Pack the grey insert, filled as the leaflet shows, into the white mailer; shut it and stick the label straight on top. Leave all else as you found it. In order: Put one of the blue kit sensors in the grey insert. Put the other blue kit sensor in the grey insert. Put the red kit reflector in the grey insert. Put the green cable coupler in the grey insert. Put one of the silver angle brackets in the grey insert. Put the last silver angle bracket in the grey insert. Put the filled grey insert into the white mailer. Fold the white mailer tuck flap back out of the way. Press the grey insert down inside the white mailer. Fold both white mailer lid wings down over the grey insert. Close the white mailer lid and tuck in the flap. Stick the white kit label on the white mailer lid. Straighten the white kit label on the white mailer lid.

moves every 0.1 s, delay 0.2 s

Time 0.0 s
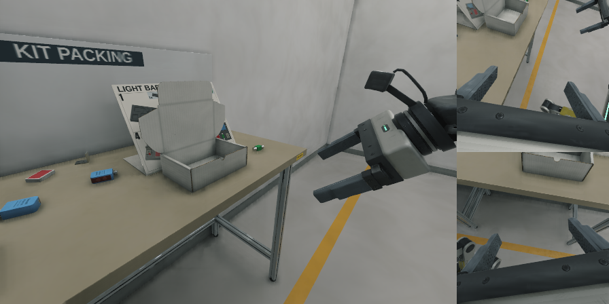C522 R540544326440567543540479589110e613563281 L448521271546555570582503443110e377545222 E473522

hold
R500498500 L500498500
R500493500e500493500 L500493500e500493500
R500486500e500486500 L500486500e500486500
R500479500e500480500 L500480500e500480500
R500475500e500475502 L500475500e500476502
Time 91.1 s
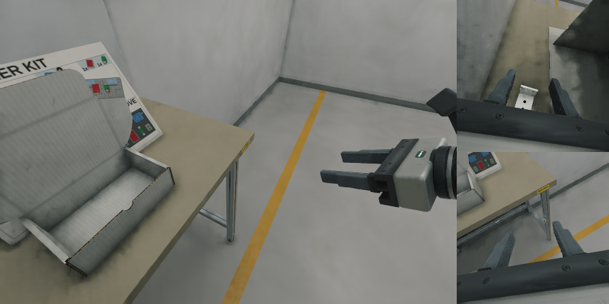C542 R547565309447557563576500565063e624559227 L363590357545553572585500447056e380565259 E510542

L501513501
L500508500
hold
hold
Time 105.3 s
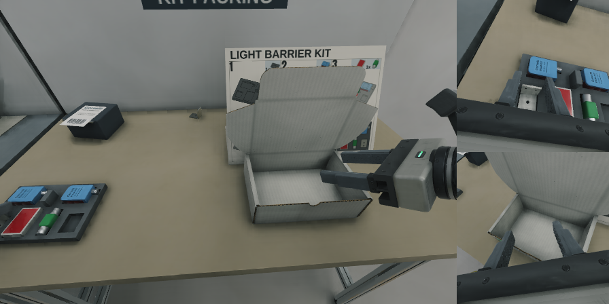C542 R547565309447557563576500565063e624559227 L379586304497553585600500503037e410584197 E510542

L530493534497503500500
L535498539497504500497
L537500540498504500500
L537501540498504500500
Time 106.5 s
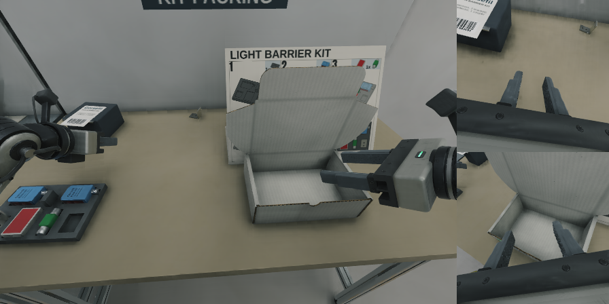C542 R547565309447557563576500565063e624559227 L423582352509563577599501488034e386577252 E510542

L537501541497505500500
L538501541498505500500
L539501540498505499500
L540501540497505500500
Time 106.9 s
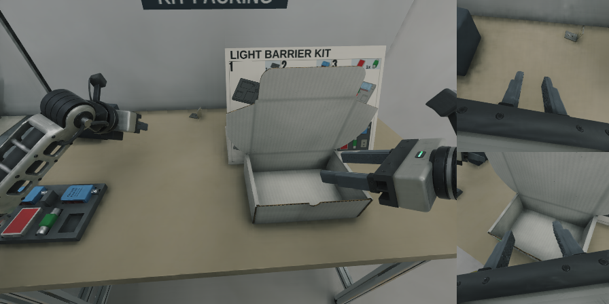C542 R547565309447557563576500565063e624559227 L438583370512567574598501483031e396577274 E510542

L540501541497505500500
L540501541497504500500
L539501540498504500500
L540501540498505500497
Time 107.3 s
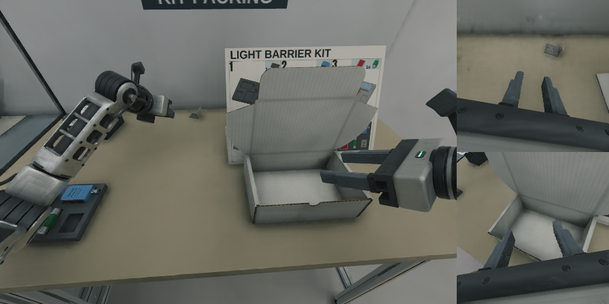C542 R547565309447557563576500565063e624559227 L454583387516570569597500477031e413575292 E510542

L540501540497505500500
L537501538497504500500
L524501523499503500500
L511500507
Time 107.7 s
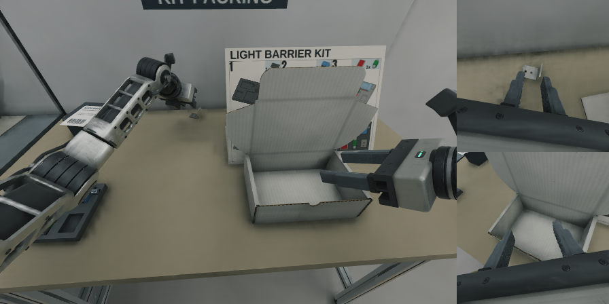C542 R547565309447557563576500565063e624559227 L469584405519573565596500472028e432565305 E510542

hold
hold
hold
L501501500
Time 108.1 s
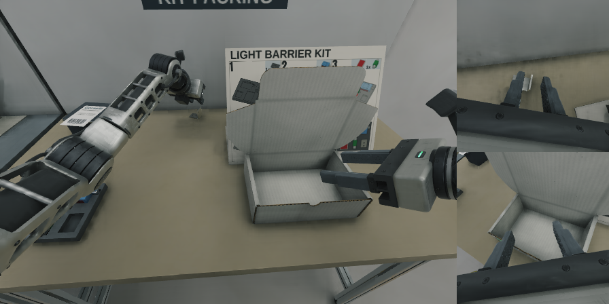C542 R547565309447557563576500565063e624559227 L471584406520573565596500471028e434563306 E510542

L501501500
L501501500
L501501500
hold
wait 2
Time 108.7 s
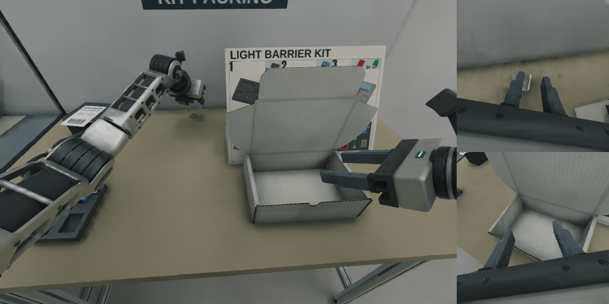C542 R547565309447557563576500565063e624559227 L472584406520573565595500470028e434563306 E510542

L501510504
L501520507500501501500
L501523506
L501518504
L501515502
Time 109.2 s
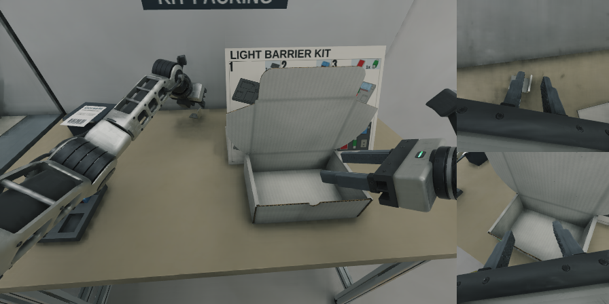C542 R547565309447557563576500565063e624559227 L472590408520573565595500470028e436564306 E510542

L500512500
L500508499
hold
hold
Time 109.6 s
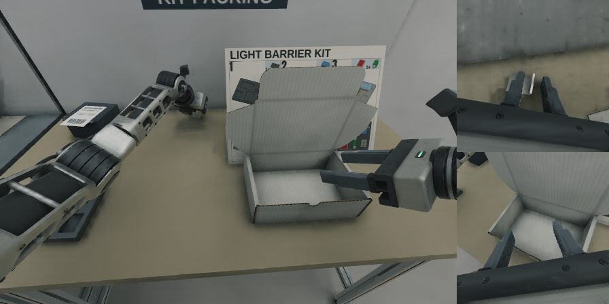C542 R547565309447557563576500565063e624559227 L472596409520573565595501469028e437565306 E510542

L500500500500500500472
hold
hold
hold
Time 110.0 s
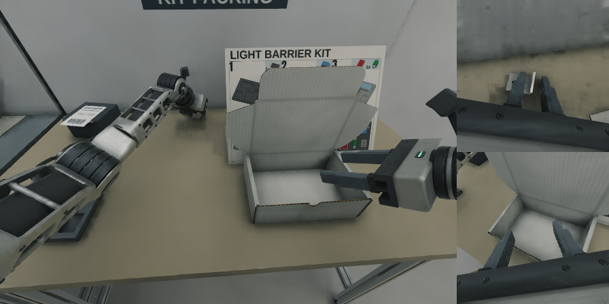C542 R547565309447557563576500565063e624559227 L472596409520573565595501469003e437565306 E510542

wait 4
L499499501
hold
hold
L500499500
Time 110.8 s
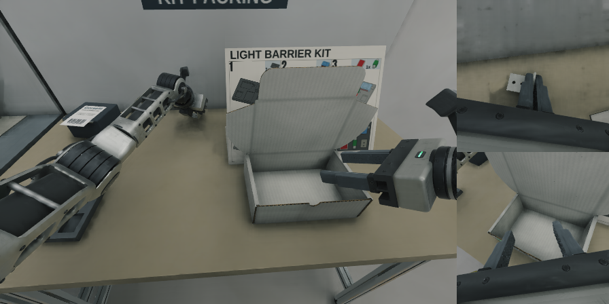C542 R547565309447557563576500565063e624559227 L472596409520573565595501469003e437565306 E510542

hold
L500497500
L500485500
L499473498500499500500
L493472490499494500500
L487479479499488501500e477502495
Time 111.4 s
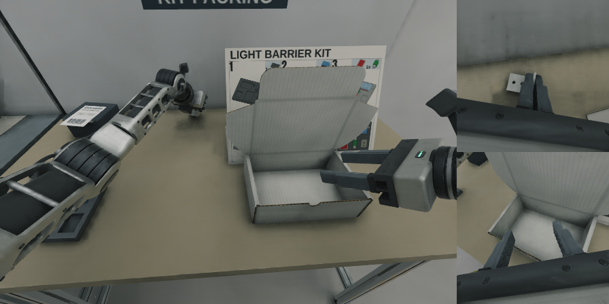C542 R547565309447557563576500565063e624559227 L472590409520573565595500470003e436563306 E510542

L479488466499481502500e464503491
L473495456498476502500e458500488
L470499451497474501500e462498488
L470499450497473501500e468493490
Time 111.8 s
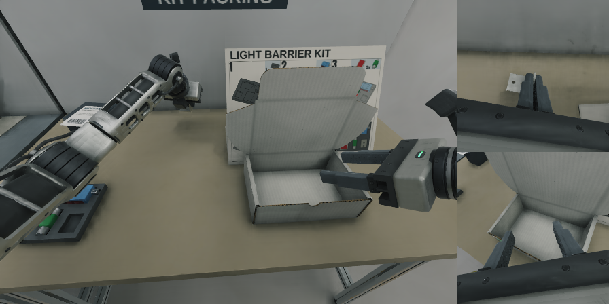C542 R547565309447557562576500565063e624559227 L464583395502574567600502495003e423564303 E510542

L471498449497473501500e471487492
L470498449497472501500e473481494
L470498448497472501500e476479495
L470498448496472501500e480478496
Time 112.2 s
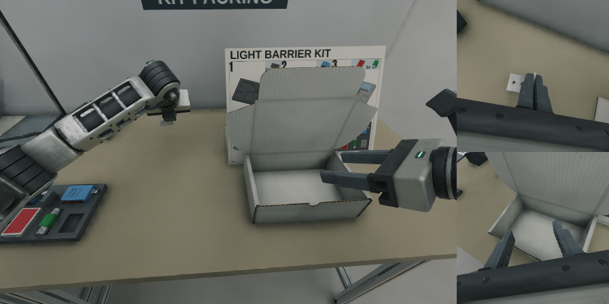C542 R547565309447557563576500565063e624559227 L451582374475576560594504534003e409559299 E510542

L471498447496472501500e482479495
L472498448496473500500e483475495
L473498449497474500500e481460495
L474497450497474500500e481450494
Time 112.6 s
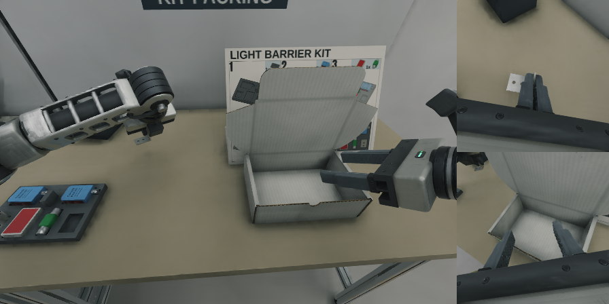C542 R547565309447557563576500565063e624559227 L439581352454578543574506568003e401550296 E510542

L473497449497473499500e482454490
Re500498500 L473498447497472498500e484461485
L473498445497472498500e483466481
L474497445497472499500e482475478
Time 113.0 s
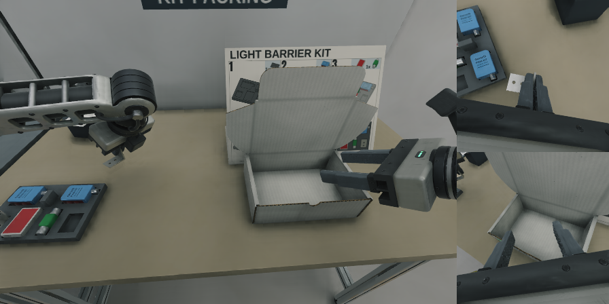C542 R547566309447557563576500565063e624559227 L428580330443579521543508590003e393531292 E510542

L476498449497473499500e481483476
L479501453497476498500e482491475
L485507465498482498500e486497480
L490514478499488499500e492501488
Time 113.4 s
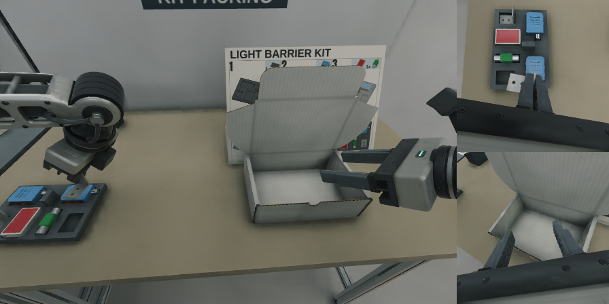C542 R547565309447557563576500565063e624559227 L418579308442581496507510599003e385523282 E510542

L495521489499494500500
L499523496
L500517499
hold
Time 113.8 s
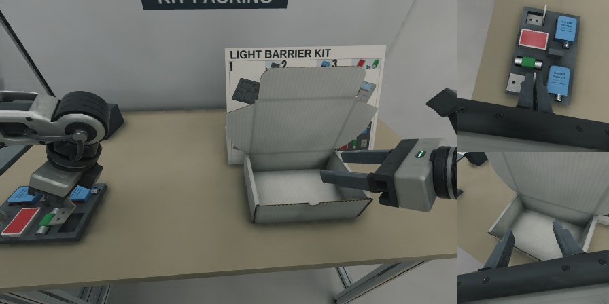C542 R547565309447557563576500565063e624559227 L415587302443581489496511599003e383525279 E510542

hold
hold
L500503501
L500507501
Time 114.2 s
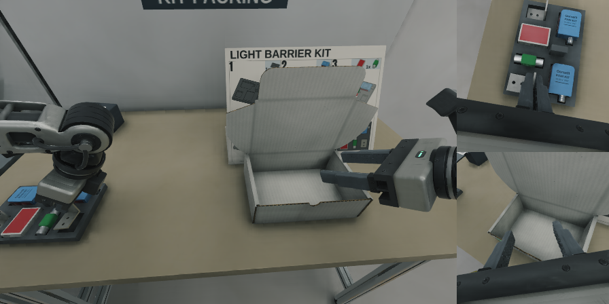C542 R547565309447557563576500565063e624559227 L415589302443581489496511599003e383525279 E510542

L500508501
L500506501
L498503502
L497501503500500501500
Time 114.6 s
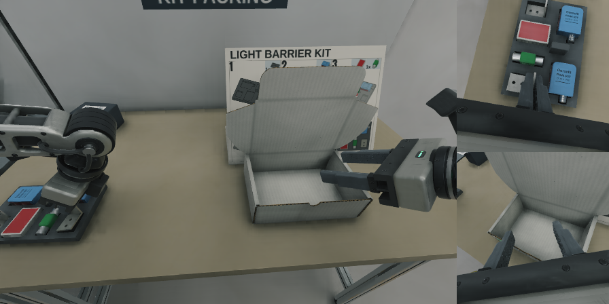C542 R547565309447557563576500565063e624559227 L415592302443581489496511599003e384526280 E510542

L498500502503499504500
L500501500505500508500
L502501499507500510500
L502501499507500509500
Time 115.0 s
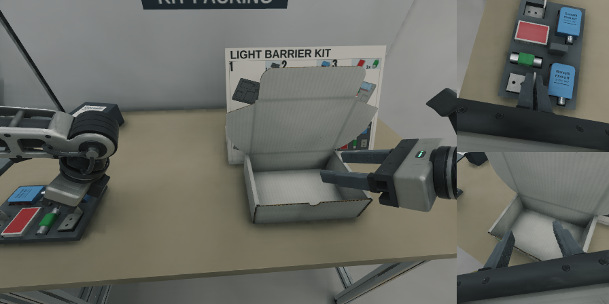C542 R547565309447557563576500565063e624559227 L414592303438578492495507600003e385526282 E510542

L501503499504500505500
L500505500501500502510
L500504500
hold
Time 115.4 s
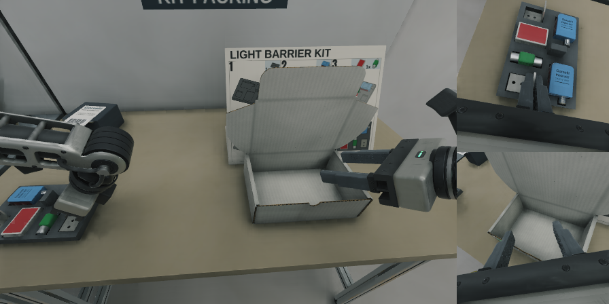C542 R547565309447557563576500565063e624559227 L415594303432573496495500600004e388527286 E510542

hold
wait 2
R497487507498510499487 L501483501
R494473514496520498474 L501466503500502500500e497485493
R492466517496525497500 L504466511500508501500e502480498
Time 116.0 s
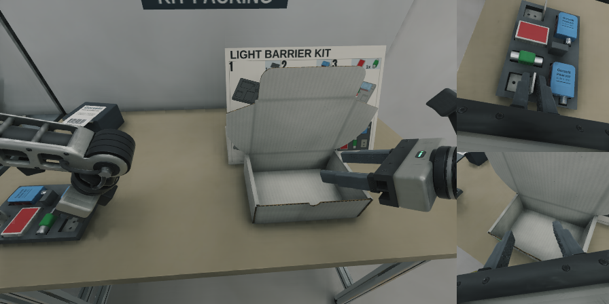C542 R546564310451559564580500561052e623561231 L415591303431573496495500600013e388526286 E510542

R493469516496525497487 L508475520500513502504e507482505
R493479515496525498500 L512482529500519503500e514486511
R493490514495525499500e469480553 L515487535501523504500e514488512
R493504514495526499500e475477541 L516490538501525504500e514490511
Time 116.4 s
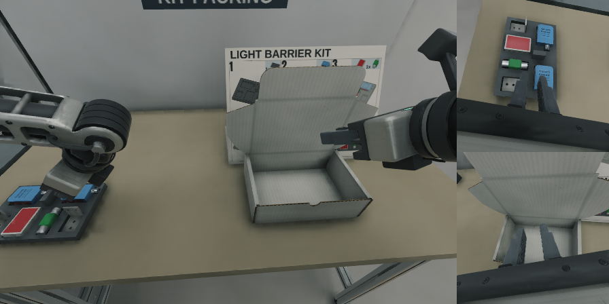C542 R543551317478564574596500528024e611559261 L418580311430571509513500599017e390519287 E510542

R494516513495526499500e479477531 L517491538501525503504e510491507
R493529512495525500500e481483523 L517490538502525503500e507493504
R492539512495524501500e481487519 L517490538503526503500e504493501
R492546512495524501500e479490518 L518490538503526503500e502493499
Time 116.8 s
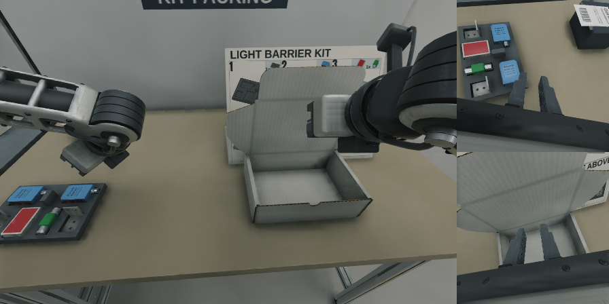C542 R540557322507570572600500491024e601550276 L425575327435567535548501588021e395515291 E510542

R493544511496523502500e478492517 L519490537502525502505e500495498
R496528506497515501500e486495511 L519490537502525502500e497497496
L519490537503526502500
L520490536504526501500e492507494
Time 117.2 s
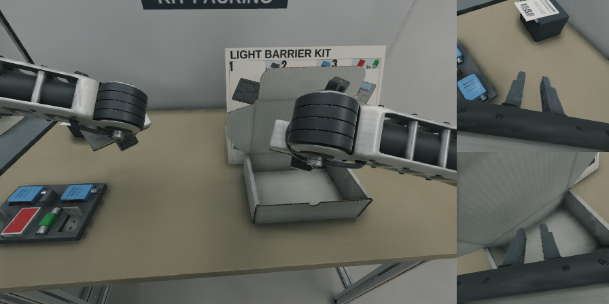C542 R537574327527574562592499461024e593546282 L433571343450563559577501564026e396512290 E510542

L520490536504525501504e490510494
L520490535504525501500e491508494
L519491532503524501500e493504494
L512494520502515500500
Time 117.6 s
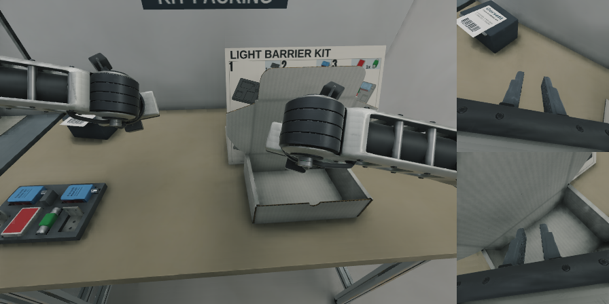C542 R537574327527574562592499460024e593546282 L442567359475559577595501531030e392515288 E510542

hold
L500500501
hold
hold
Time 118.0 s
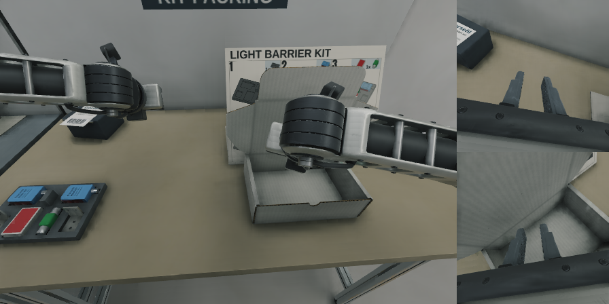C542 R537574327527574562592499461024e593546282 L445565364485557581598501518030e391515287 E510542

Le496511500
Le494520500
L500501500e494522500
Le496523501
Le496522500
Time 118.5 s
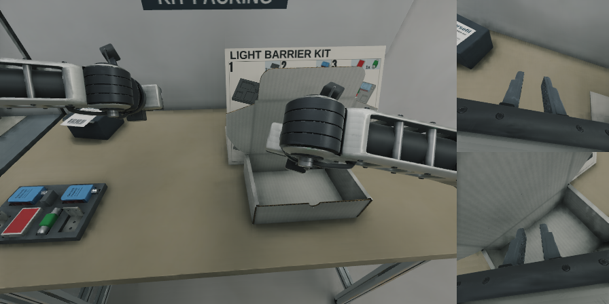C542 R537574327527574562592499461024e593546282 L445565364485557580598500518030e390522287 E510542

Le497523500
Le497522499
Le498520498
R500501500 Le499523499
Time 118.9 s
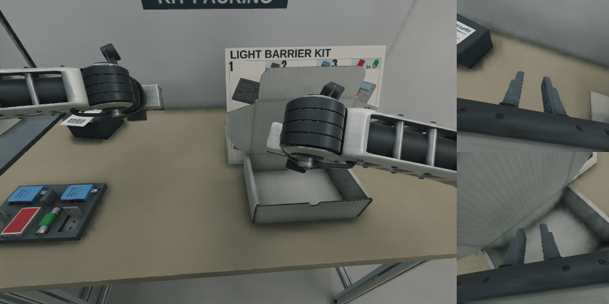C542 R537574327527574562592499461024e593546282 L445565364485558580598500518030e389531288 E510542

Le501530500
Le501527499
Le503522500
Le502522499
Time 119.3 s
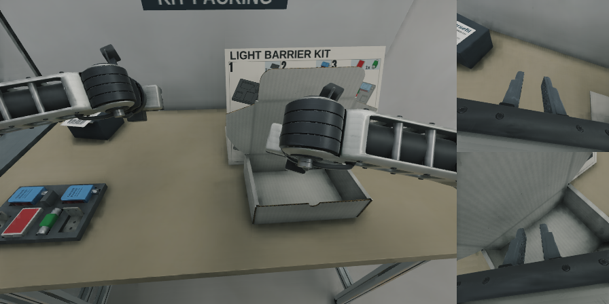C542 R537574327527574562592499461024e593546282 L445565364485558580598500518030e389540287 E510542

L500500500e504524499
Le505524499
Le506524499
Le508525499
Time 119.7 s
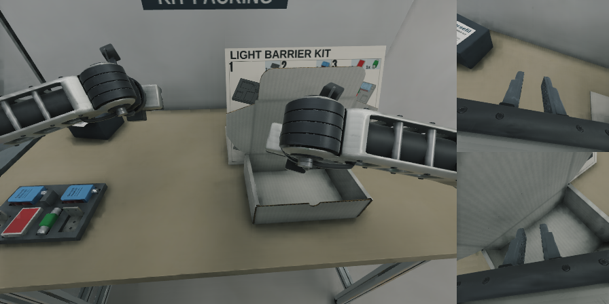C542 R537574327527574562592499461024e593546282 L445565364485558580598500518030e391550287 E510542

Le511527499
Le512528498
Le510520499
L499500500500500500500
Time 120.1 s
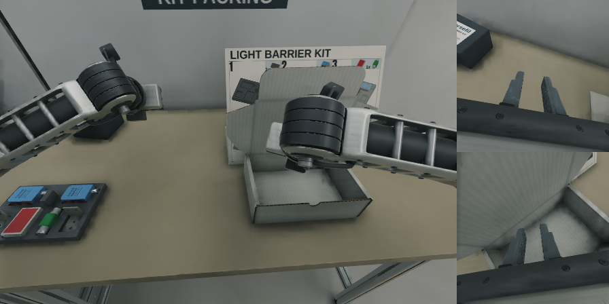C542 R537574327527574562592499461024e593546282 L445565364485558580598500518030e395561287 E510542

hold
L500500500
hold
hold
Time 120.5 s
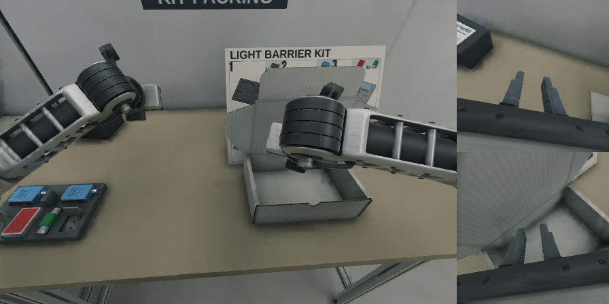C542 R537574327527574562592499461024e593546282 L445565364485558580598500518030e396563286 E510542

B499500503
B498500511
B496500521
R499500500 L499500500 B495500531
B493500539
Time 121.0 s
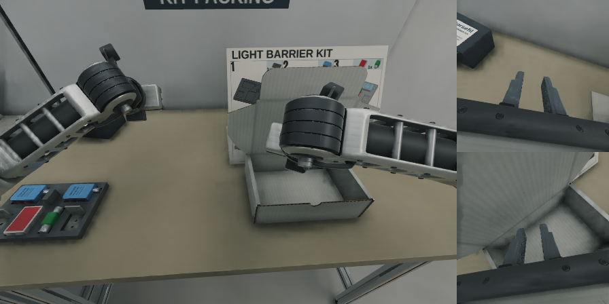C542 R537574327527574562592499461024e592546283 L445565364485558580598500518030e395563285 E510542

R499500500 L499500499 B492500548
L499500499 B490499555
B489499562
R500500500 B488499568
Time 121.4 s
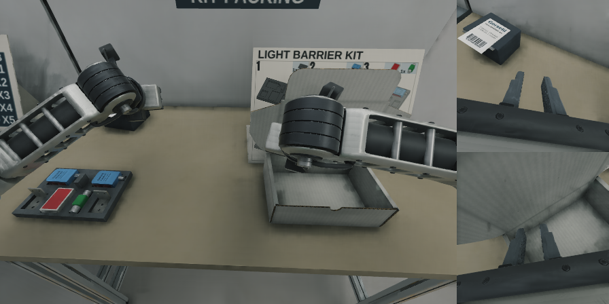C542 R537574327527574562592499461024e591546284 L445565364485557580598500518030e394563283 E510542

L499500500 B487499573
B486499577
R500499500 B485499580
B485499582
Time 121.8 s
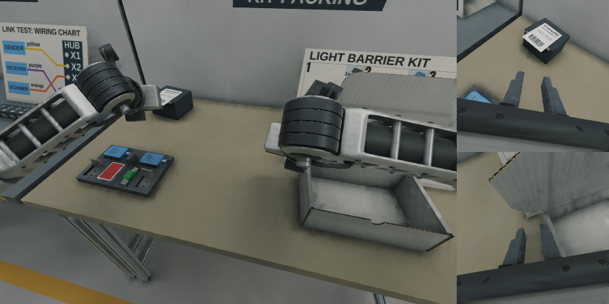C542 R537574327527574562592499461024e590546285 L444565364485558580598500518030e394563282 E510542

R499500500 B486499582
B486499581
B486499580
B486499577
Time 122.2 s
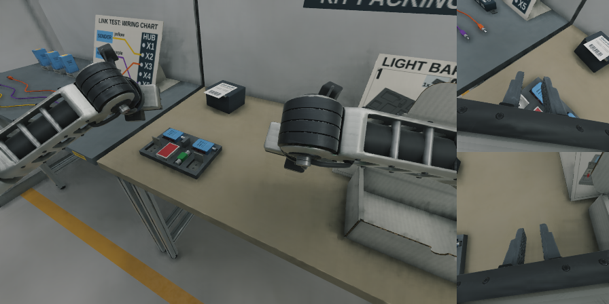C542 R537574327527574562592499461024e590546285 L444565364486557581598500518030e394563282 E510542

B487499573
R501500500 B488499568
B489499562
B490500556
